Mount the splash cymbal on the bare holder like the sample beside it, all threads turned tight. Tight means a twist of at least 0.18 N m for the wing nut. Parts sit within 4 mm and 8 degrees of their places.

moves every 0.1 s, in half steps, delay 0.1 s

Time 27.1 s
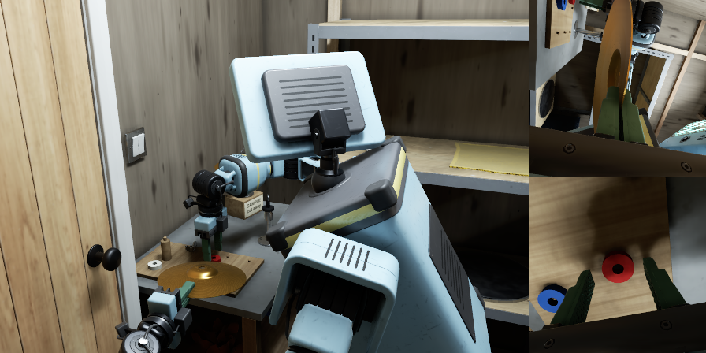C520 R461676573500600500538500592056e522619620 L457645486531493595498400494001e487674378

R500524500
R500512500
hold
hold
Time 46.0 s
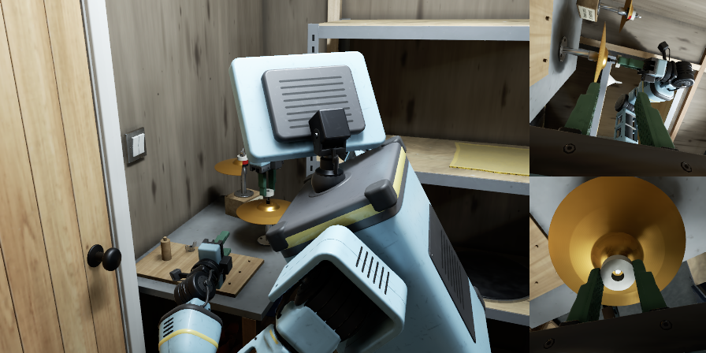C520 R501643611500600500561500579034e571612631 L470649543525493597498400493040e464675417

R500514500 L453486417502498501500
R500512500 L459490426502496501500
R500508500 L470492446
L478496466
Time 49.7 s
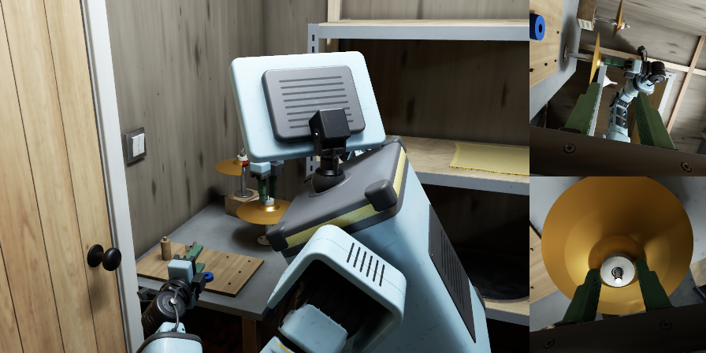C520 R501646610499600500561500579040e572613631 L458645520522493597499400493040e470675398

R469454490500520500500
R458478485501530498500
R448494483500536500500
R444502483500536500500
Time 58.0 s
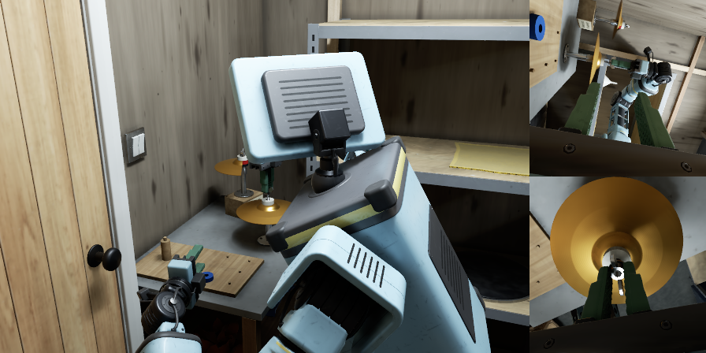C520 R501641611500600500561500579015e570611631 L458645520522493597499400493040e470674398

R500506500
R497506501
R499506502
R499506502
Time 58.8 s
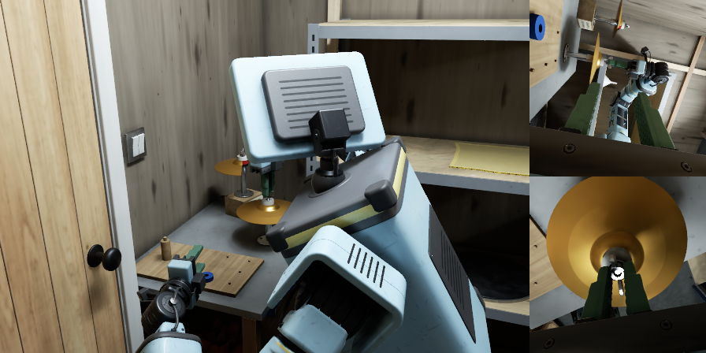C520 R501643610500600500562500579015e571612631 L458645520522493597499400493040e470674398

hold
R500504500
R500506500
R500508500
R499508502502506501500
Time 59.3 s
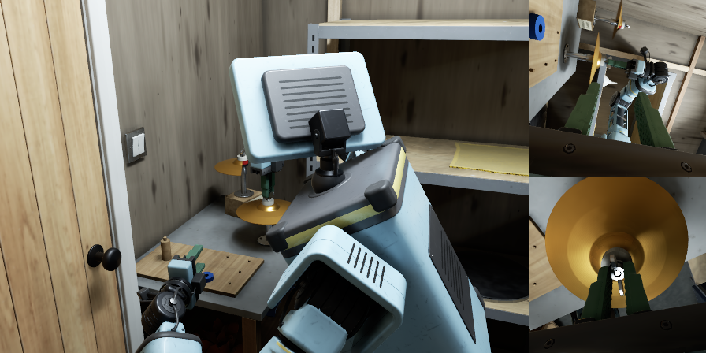C520 R501644610500600500561500579015e572612631 L458645520522493597499400493040e470674398

R500510500500542500500
R500510500500584500500e505496498
R500510500500604500500
R500510500500606500500 L499500502
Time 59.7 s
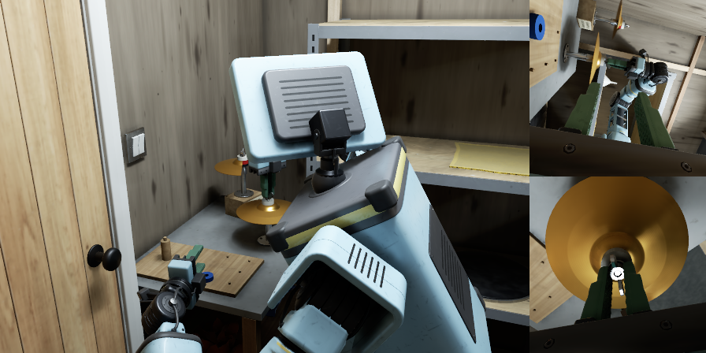C520 R501644610500600500582500557015e572612631 L458645520522493597499400493040e470674398

R500510500499606502500
R500510500499608502500
R500510500500608500500
R502510501500600500500
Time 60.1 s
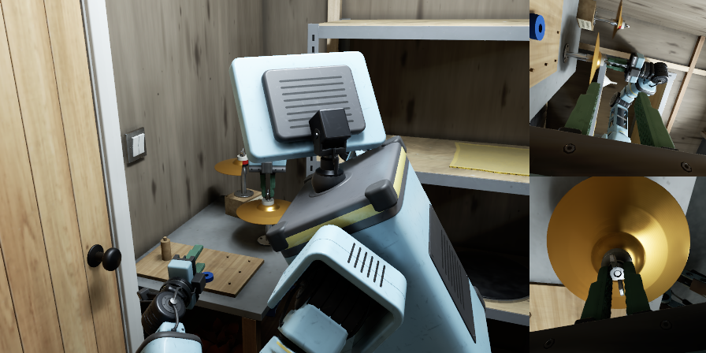C520 R501644610499600500598501482015e572612631 L458645520522493597499400493040e470674398

R502510501500564500500
hold
hold
hold
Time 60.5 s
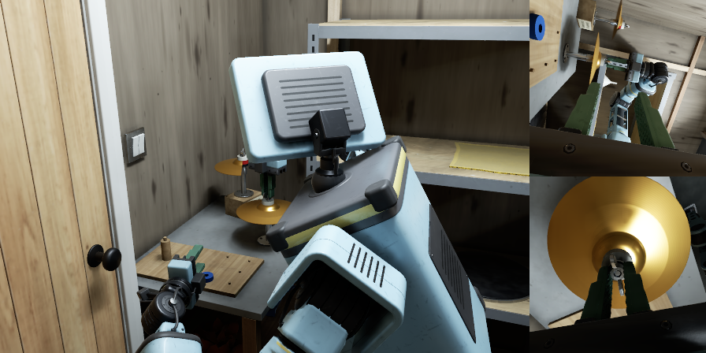C520 R501644610500600501579501439015e572612631 L458645520522493597499400493040e470674398

R502510501500502500533
hold
hold
hold
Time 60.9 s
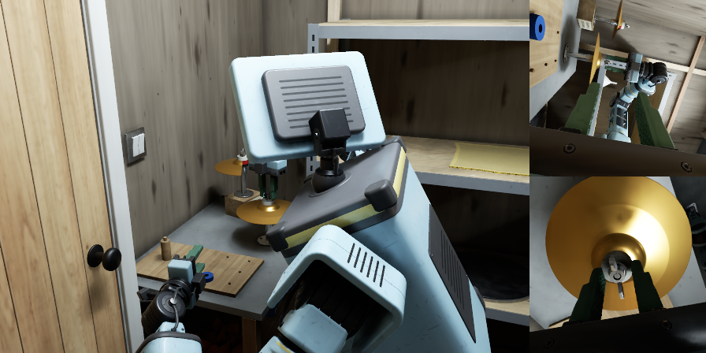C520 R501646610500600501579501439037e572612631 L458645520522493597499400493040e470674398

hold
hold
R509492504
R524478511
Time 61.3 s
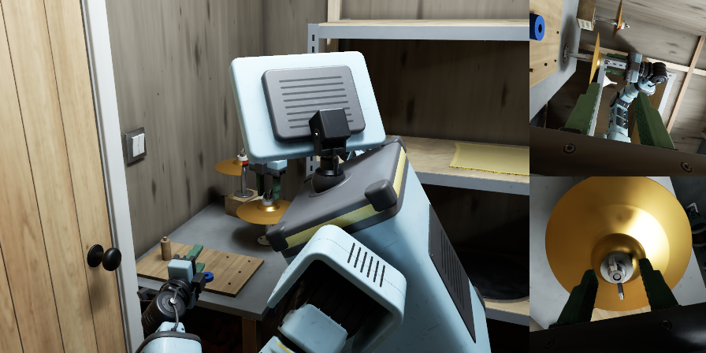C520 R501645610500600501579501439048e572612631 L458645520522493597499400493040e470674398

R538476513498496499500
R545488507498488499500
R544500496500482500500
R537502482500482500500
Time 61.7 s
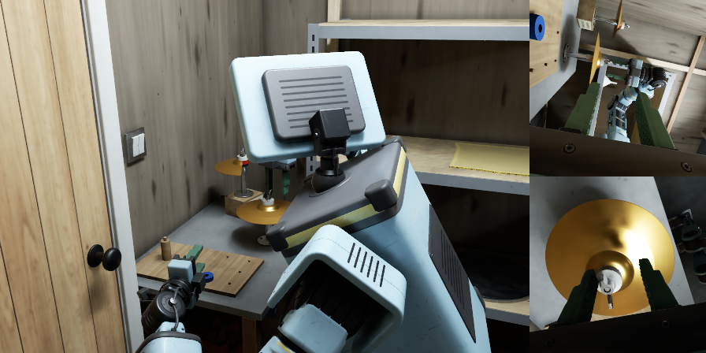C520 R509642612499600500582500443048e578614630 L458645520522493597499400493040e470674398

R524500467501482498500
R508500458501482498500
R491500458500480500500
R475500464498480499500
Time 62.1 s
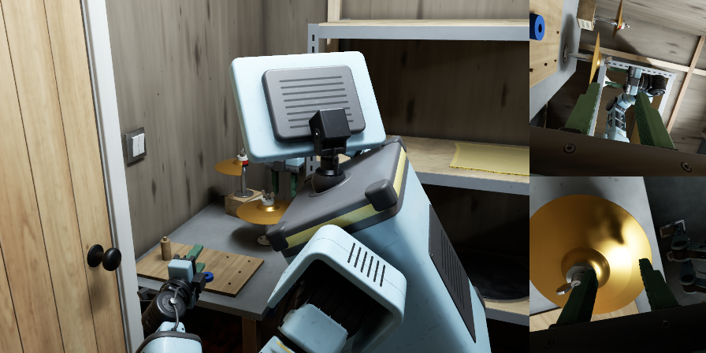C520 R513642605500600501589501455048e582615630 L458645520522493597499400493040e470674398

R464500479498482499500e462480502
R459500494500482500500e463480503
R461500513500482500500e472488503
R468500531500482500500e482494501
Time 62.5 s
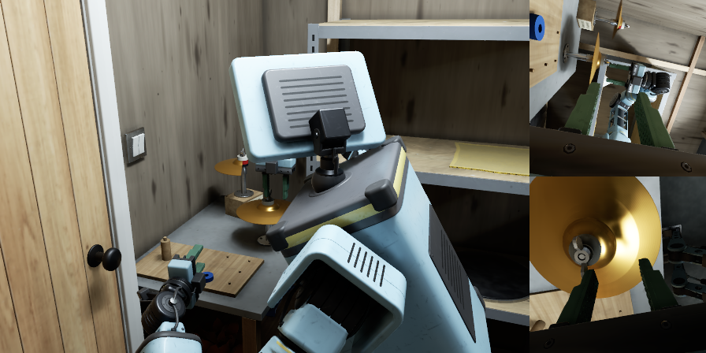C520 R506642602500600500595500468047e574611631 L458645520522493597499400493040e470674398

R480500544500482500500
R494500550499482502500
R512502552500482500500
R527502546500482500500
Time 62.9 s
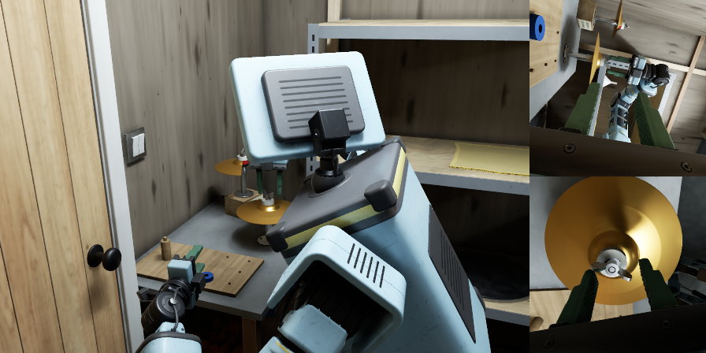C520 R503642611500600500598500481048e573611631 L458645520522493597499400493040e470674398

R537502530502482501500
R543500511502482501500
R541500492500482500500
R535500476500482500500
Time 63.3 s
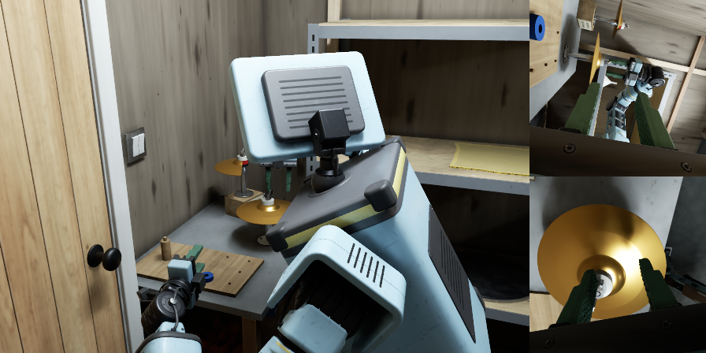C520 R511642616499600500600501495048e581615630 L458645520522493597499400493040e470674398

R521500464501482498500
R505500456501482498500
R488502459498482499500
R473500468498482499500
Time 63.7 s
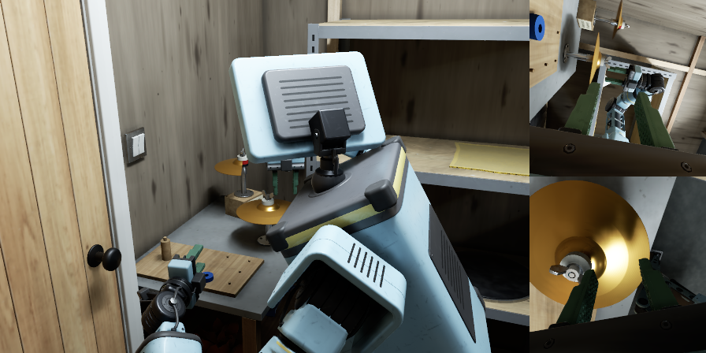C520 R514642609500600501600500508048e583616629 L458645520522493597499400493040e470674398

R462500482500482500500
R456500500500482500500
R459500517500482500500
R464500534500482500500
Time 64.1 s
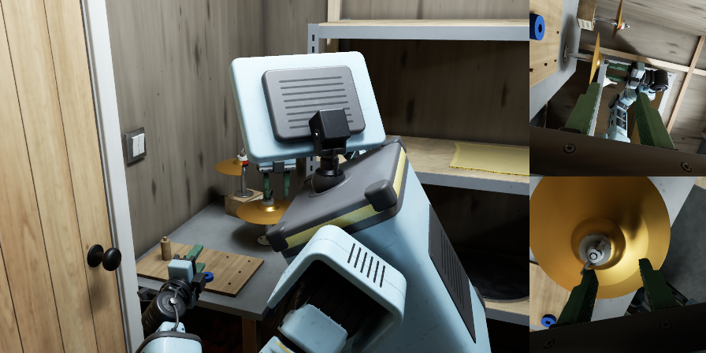C520 R506642606500600500598500522047e576613631 L458645520522493597499400493040e470674398

R476500546500482500500
R493502554500482500500
R510502551499482502500
R525500540499482502500
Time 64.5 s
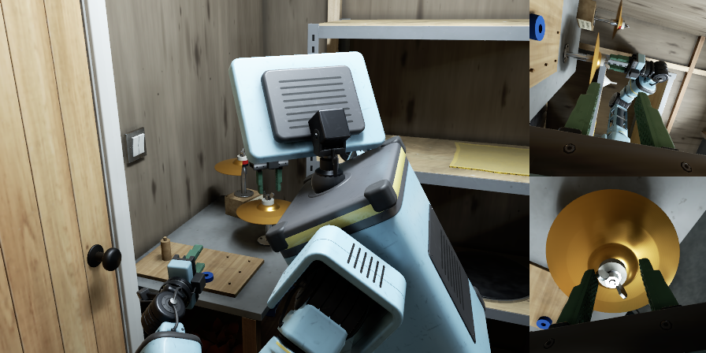C520 R502643616500600500594500535048e573612631 L458645520522493597499400493040e470674398

R536500523500482500500
R541502506501482498500
R539502487503482499500
R532500473502482501500
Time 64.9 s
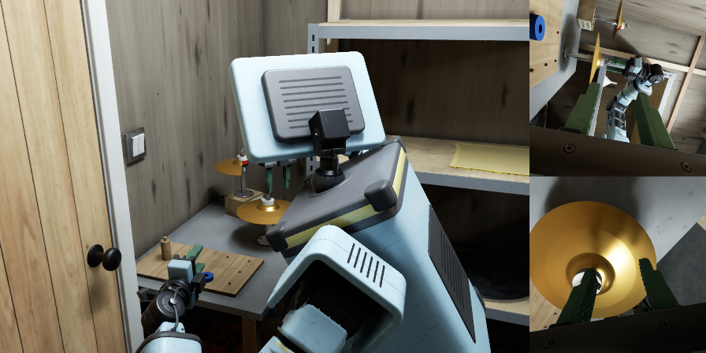C520 R510643620500600500588500547048e580615630 L458645520522493597499400493040e470674398

R519500463500482500500
R504500458498482499500
R484500462498480499500
R470500471500480500500
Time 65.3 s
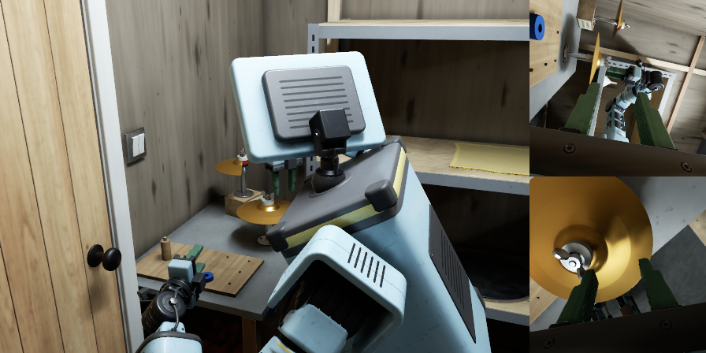C520 R513643612500600500581500559047e583616629 L458645520522493597499400493040e470674398

R458500485500482500500
R453500502500482500500e459480503
R453500520500482500500e466482502
R460500534500482500500e475488502
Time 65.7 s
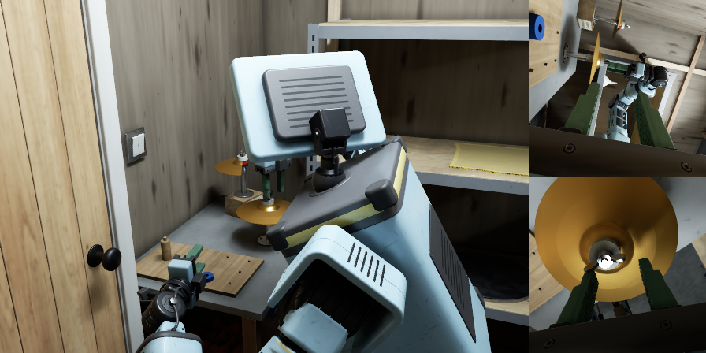C520 R504643610500600500572500570047e575613631 L458645520522493597499400493040e470674398

R475500546500482500500
R491500549500482500500
R511502543500482500500
R527502532500482500500
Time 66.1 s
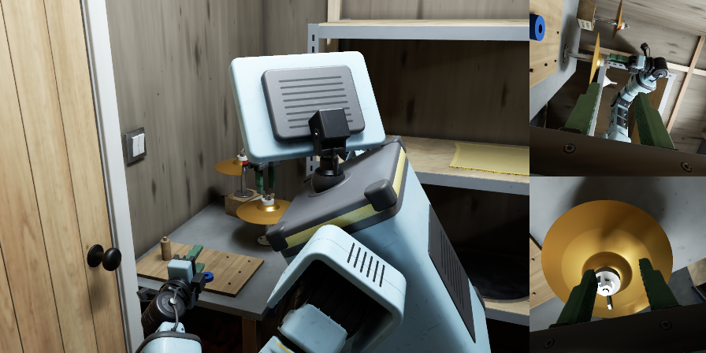C520 R500643619500600500561500579048e572611631 L458645520522493597499400493040e470674398

R537500519500482500500
R543500502500482500500
R540500485500482500500
R531502470500482500500
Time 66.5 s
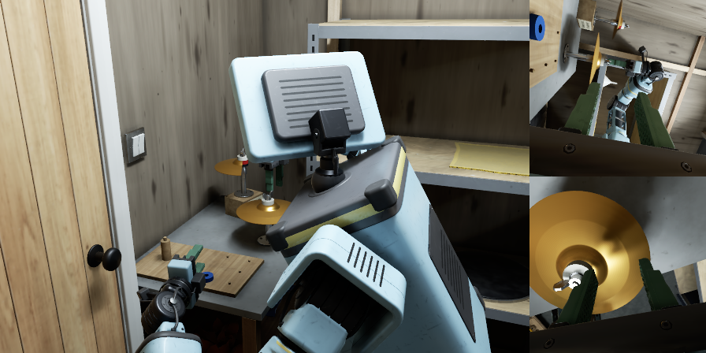C520 R507643622499600500550500586048e579614630 L458645520522493597499400493040e470674398

R516502461500482500500
R499500460501482498500
R480500462501482498500
R463500470500482500500
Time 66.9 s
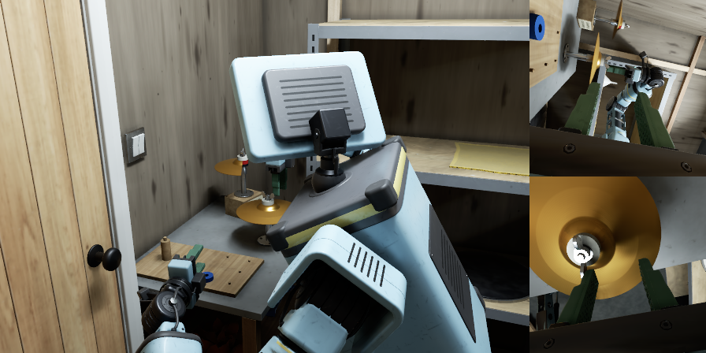C520 R510643615500600501538499592047e581615630 L458645520522493597499400493040e470674398

R454500485500482500500
R448500503500482500500
R450500519500482500500
R461500533500482500500e474486499
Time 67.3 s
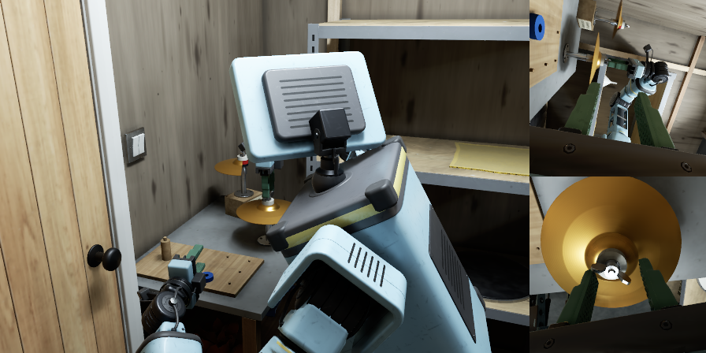C520 R500643613500600501525499597048e572612631 L458645520522493597499400493040e470674398

R484502521499486502500
R511508490
R527514470500498500500
R524516471
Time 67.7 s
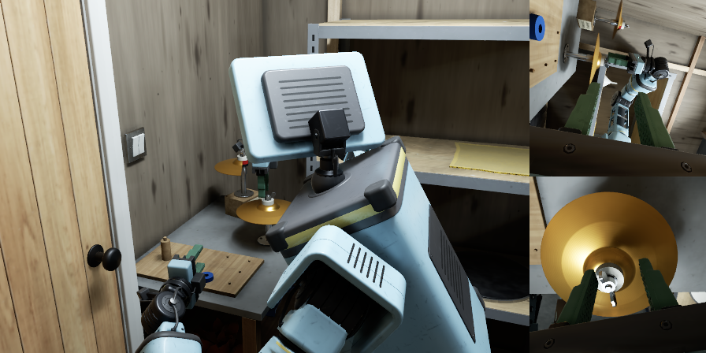C520 R498645614500600500517500599048e570611631 L458645520522493597499400493040e470674398

R515512483
R506506492
hold
hold
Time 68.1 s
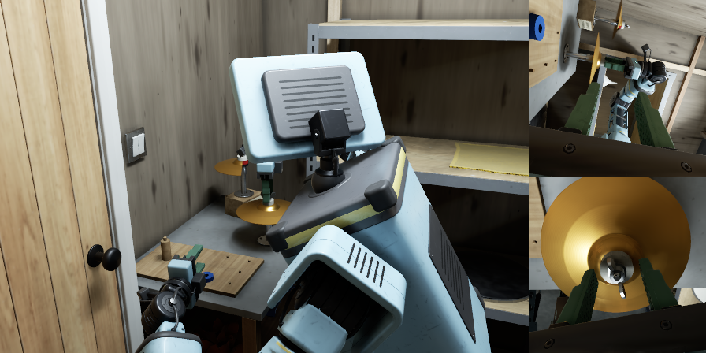C520 R501646610500600500517500599048e572612631 L458645520522493597499400493040e470674398

hold
R500500500500500500460
R500500500500500500460
R500500500500500500460
R500500500500500500472
hold
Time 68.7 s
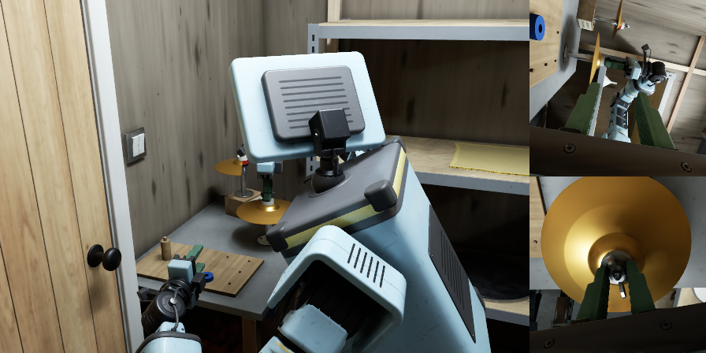C520 R501646610500600500517500599015e572612631 L458645520522493597499400493040e470674398

hold
R499502502500522500500
R500502500500558500500
R500502500500584500500
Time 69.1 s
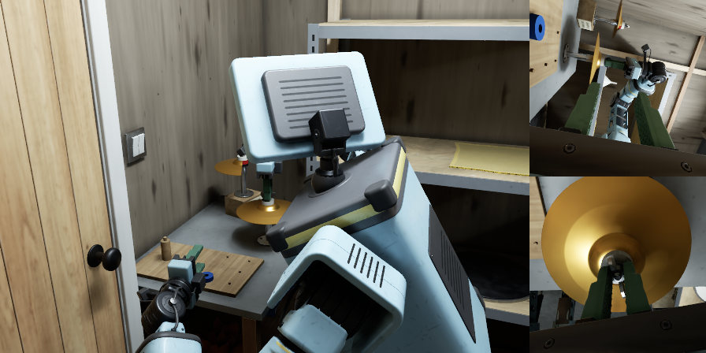C520 R501646610500600500523500597015e572612631 L458645520522493597499400493040e470674398

R500502500502594501500
R500502500502594501500
R498502499499594502500
R498502499499586502500
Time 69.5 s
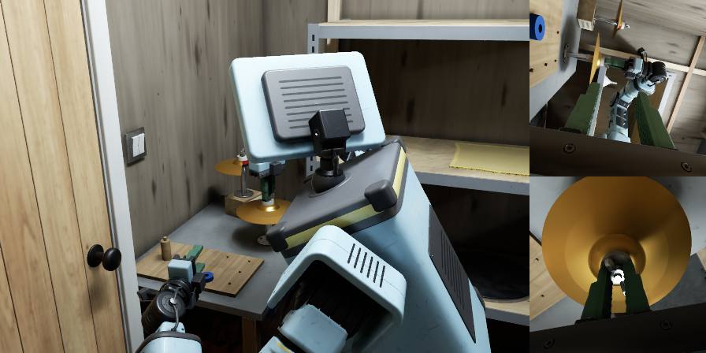C520 R501646610500600500577500563014e572612631 L458645520522493597499400493040e470674398

R498502499500570500500e501494498
R499502497500558500500
R499502497500554500500
R499502497500542500500
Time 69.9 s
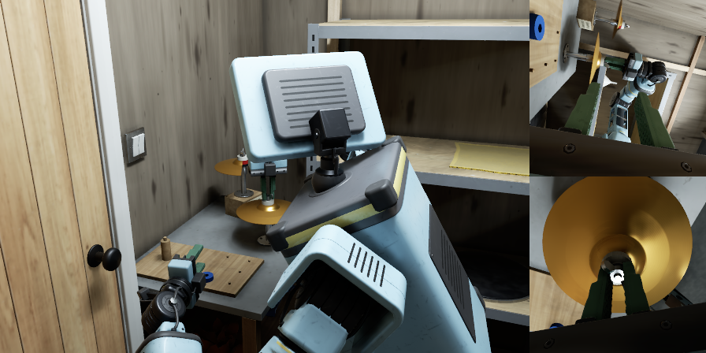C520 R501646610500600500599500515014e572612631 L458645520522493597499400493040e470674398

R498500499500522500500
R498500499500510500500
hold
hold
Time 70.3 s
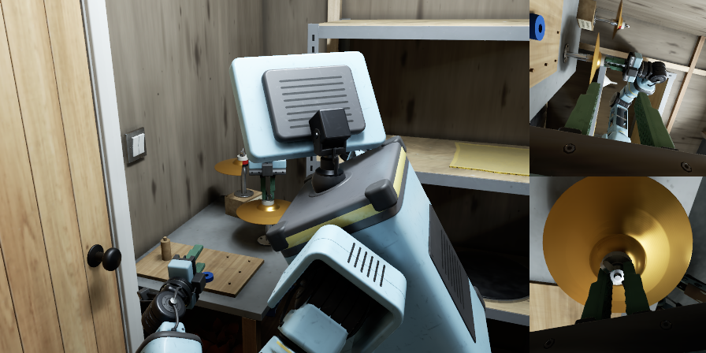C520 R501646610500600500600500498014e572612631 L458645520522493597499400493040e470674398

R498500499500504500531
hold
hold
hold
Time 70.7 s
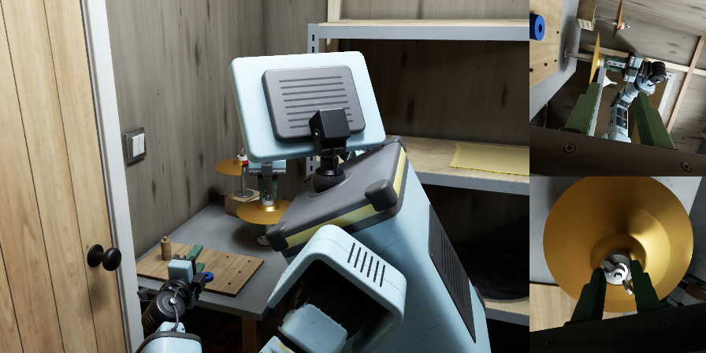C520 R501646610500600500600500497035e572612631 L458645520522493597499400493040e470674398

hold
hold
R501492498
R501474498
R496452494
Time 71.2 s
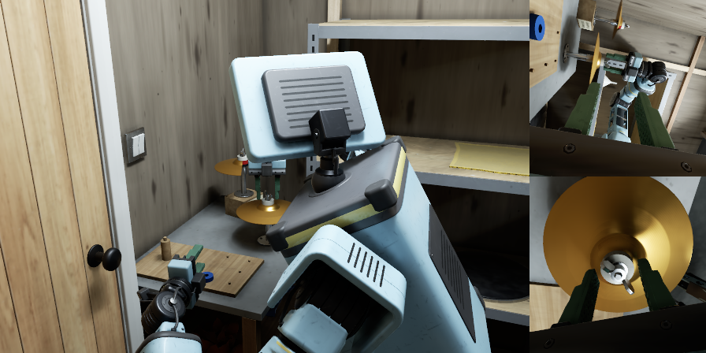C520 R501646610500600500600500496045e572612631 L458645520522493597499400493040e470674398

R491430485
R481426465
R468440441e442454493
R459456426e435448488
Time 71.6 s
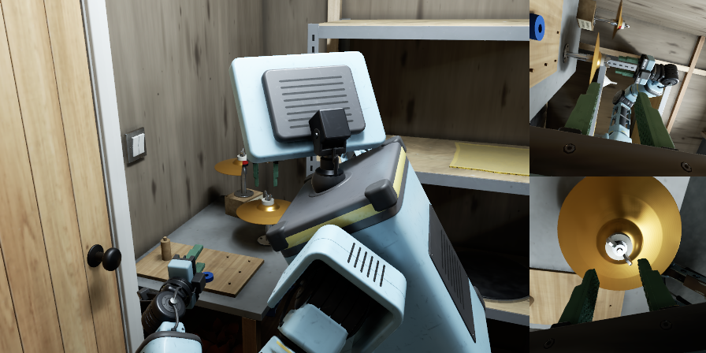C520 R499633606500600500600500496045e566607631 L458645520522493597499400493040e470674398

R459470426
R466480440
R477488459
R489494477
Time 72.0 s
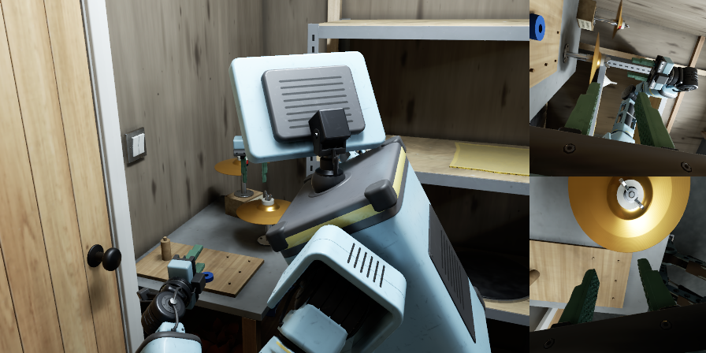C520 R490626592500600500600500497045e553598628 L458645520522493597499400493040e470674398

R495498491
hold
R500500500502500501500
hold
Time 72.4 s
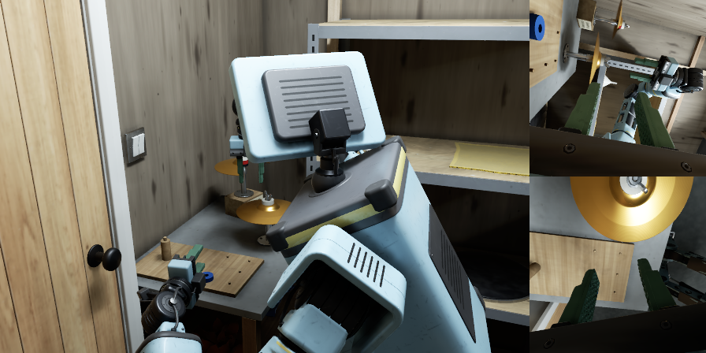C520 R489625589500600500600500496045e550596627 L458645520522493597499400493040e470674398

hold
hold
hold
hold
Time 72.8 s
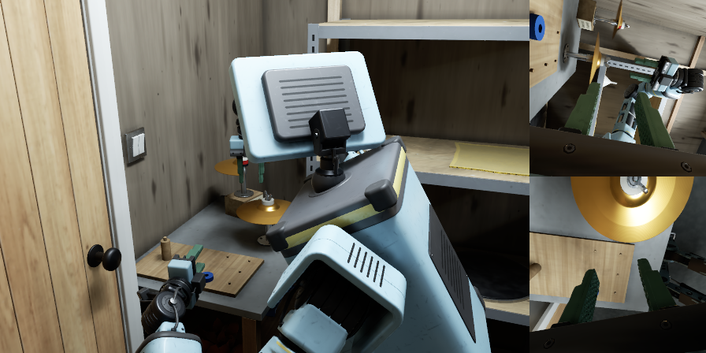C520 R489625589500600501600500496045e550596627 L458645520522493597499400493040e470674398

hold
hold
hold
hold
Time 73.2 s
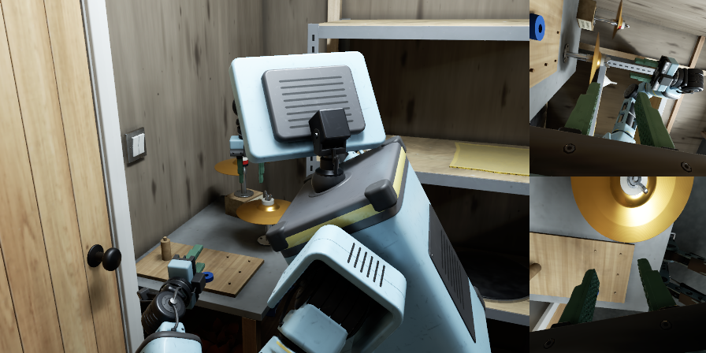C520 R489625589500600501600500496045e550596627 L458645520522493597499400493040e470674398

hold
hold
hold
hold
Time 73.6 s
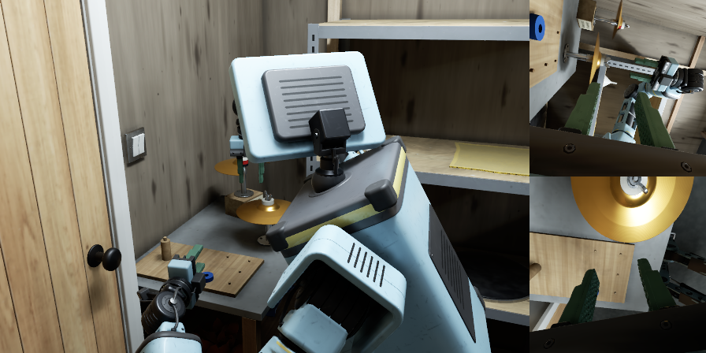C520 R489625589500600501600500496045e550596627 L458645520522493597499400493040e470674398

done
